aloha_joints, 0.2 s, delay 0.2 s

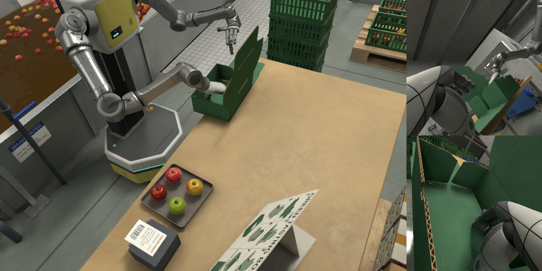R joints 48 34 -51 101 48 -64 17, 666 -42 817, 1 1 -100, 66 75 1, 87, tips 10 -2 134, 24 100 136, 6 104 135, -11 104 131. L joints 0 33 20 99 123 -74 -73, 524 333 844, 39 -75 -53, -23 48 -85, 104, tips 9 10 133, 25 -113 135, 7 -113 136, -11 -113 131. Torso joints 672. Base. Camera 1242 -938 1812, -40 52 -75, 85 52 -10
[0.004, 0.579, 0.345, 1.726, 2.139, -1.296, -1.280, 1.00, 0.009, 0.010, 0.133, 0.025, -0.113, 0.135, 0.007, -0.113, 0.136, -0.011, -0.113, 0.131, 0.834, 0.585, -0.894, 1.762, 0.846, -1.116, 0.289, 0.84, 0.010, -0.002, 0.134, 0.024, 0.100, 0.136, 0.006, 0.104, 0.135, -0.011, 0.104, 0.131, 0.672, 0.000, 0.000, 0.000]

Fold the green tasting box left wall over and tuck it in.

[0.055, 0.463, 0.389, 1.354, 2.166, -1.463, -1.580, 1.00, 0.009, 0.010, 0.133, 0.025, -0.113, 0.135, 0.007, -0.113, 0.136, -0.011, -0.114, 0.131, 0.822, 0.582, -0.900, 1.751, 0.842, -1.104, 0.283, 0.83, 0.010, 0.001, 0.134, 0.024, 0.103, 0.136, 0.007, 0.102, 0.135, -0.011, 0.104, 0.131, 0.671, 0.000, 0.000, 0.000]
